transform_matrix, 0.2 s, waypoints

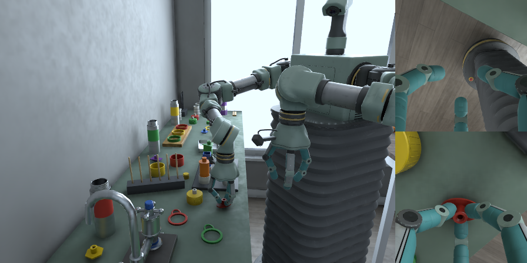R 472 19 27, 0 0 -100, -91 42 0, 12, tips 0 -15 146, 12 7 146, -12 7 146. L 419 251 210, 0 0 -100, 42 -91 0, 46, tips 0 31 146, 27 -16 146, -27 -16 146. Base. Camera 868 748 546, -36 -88 -31, -92 39 -2
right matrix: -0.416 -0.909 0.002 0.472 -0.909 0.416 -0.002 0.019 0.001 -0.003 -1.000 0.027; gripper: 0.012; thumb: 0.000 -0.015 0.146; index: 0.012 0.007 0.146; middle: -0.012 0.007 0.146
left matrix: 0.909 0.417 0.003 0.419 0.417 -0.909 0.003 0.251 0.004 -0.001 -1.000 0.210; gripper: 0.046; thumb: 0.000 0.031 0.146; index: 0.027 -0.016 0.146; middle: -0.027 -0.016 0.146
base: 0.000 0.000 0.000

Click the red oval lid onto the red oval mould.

right matrix: -0.324 -0.946 0.001 0.471 -0.946 0.324 -0.003 0.018 0.002 -0.002 -1.000 0.055; gripper: 0.000; thumb: 0.000 -0.009 0.144; index: 0.004 0.002 0.142; middle: -0.004 0.002 0.142
left matrix: 0.909 0.417 0.004 0.418 0.417 -0.909 0.003 0.251 0.005 -0.002 -1.000 0.210
